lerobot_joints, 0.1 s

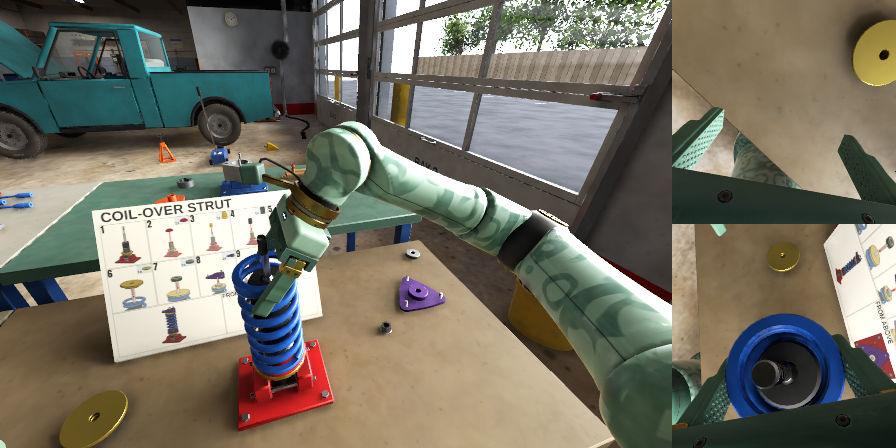R joints 93 48 -58 111 -111 95 -41, 534 -122 244, 15 57 -81, 96 -26 0, 86. L joints 119 53 -103 114 127 -101 112, 502 239 137, 0 0 -100, 35 -94 0, 110. Torso joints 177. Base. Head -33 30. Camera 221 -49 513, 73 -47 -50, -54 -84 0
{"right_j1.pos": 93.4, "right_j2.pos": 47.6, "right_j3.pos": -57.6, "right_j4.pos": 111.5, "right_j5.pos": -110.9, "right_j6.pos": 94.7, "right_j7.pos": -41.1, "right_grip.pos": 78, "left_j1.pos": 119.0, "left_j2.pos": 52.7, "left_j3.pos": -102.8, "left_j4.pos": 113.5, "left_j5.pos": 127.0, "left_j6.pos": -101.3, "left_j7.pos": 111.6, "left_grip.pos": 100, "t1.pos": 176.6, "forward.pos": 0.0, "left.pos": 0.0, "turn_left.pos": 0.0, "pan.pos": -32.5, "tilt.pos": 29.7}

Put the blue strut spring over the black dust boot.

{"right_j1.pos": 92.6, "right_j2.pos": 47.7, "right_j3.pos": -57.4, "right_j4.pos": 111.5, "right_j5.pos": -111.2, "right_j6.pos": 94.6, "right_j7.pos": -41.4, "right_grip.pos": 69, "left_j1.pos": 118.5, "left_j2.pos": 52.6, "left_j3.pos": -102.9, "left_j4.pos": 113.4, "left_j5.pos": 126.6, "left_j6.pos": -101.1, "left_j7.pos": 111.4, "left_grip.pos": 100, "t1.pos": 178.4, "forward.pos": 0.0, "left.pos": 0.0, "turn_left.pos": 0.0, "pan.pos": -32.5, "tilt.pos": 29.7}
